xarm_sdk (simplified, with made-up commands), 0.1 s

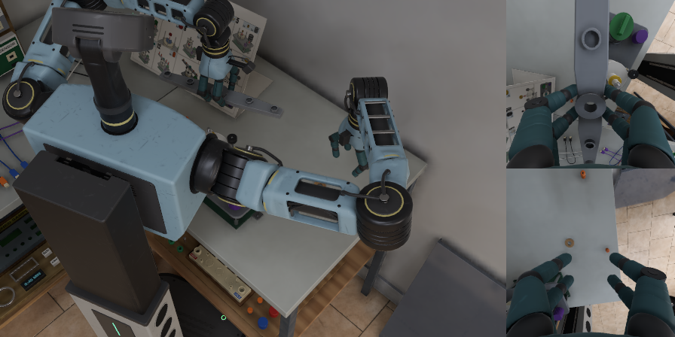R 345 -400 197, 0 1 -100, -51 -86 0, 52, tips 18 -34 131, 19 34 131, -19 34 131, -19 -34 131. L 339 -61 285, 0 0 -100, -100 3 0, 28, tips 19 22 130, 19 -22 131, -19 -23 131, -19 22 131. Base. Camera -469 -499 1230, 54 24 -81, 40 -92 0
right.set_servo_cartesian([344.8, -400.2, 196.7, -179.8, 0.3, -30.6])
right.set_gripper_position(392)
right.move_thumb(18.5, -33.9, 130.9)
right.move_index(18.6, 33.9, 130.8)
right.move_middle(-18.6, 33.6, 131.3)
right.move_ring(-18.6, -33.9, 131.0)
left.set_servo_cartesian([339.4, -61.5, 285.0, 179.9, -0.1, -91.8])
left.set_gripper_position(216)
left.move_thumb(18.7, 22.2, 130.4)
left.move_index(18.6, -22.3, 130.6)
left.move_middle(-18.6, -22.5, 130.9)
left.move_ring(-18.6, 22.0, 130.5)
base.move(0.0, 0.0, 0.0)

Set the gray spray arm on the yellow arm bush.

right.set_servo_cartesian([345.1, -400.1, 196.6, -179.8, 0.3, -30.6])
right.set_gripper_position(395)
right.move_index(18.6, 34.9, 130.8)
right.move_ring(-18.6, -33.6, 130.5)
left.set_servo_cartesian([328.3, -54.8, 267.4, 179.8, 0.0, -104.9])
left.set_gripper_position(101)
left.move_thumb(18.7, 6.0, 125.2)
left.move_index(18.6, 4.0, 119.2)
left.move_middle(-18.6, 4.6, 119.3)
left.move_ring(-18.6, -4.2, 119.1)
base.move(-0.2, 0.0, 0.0)
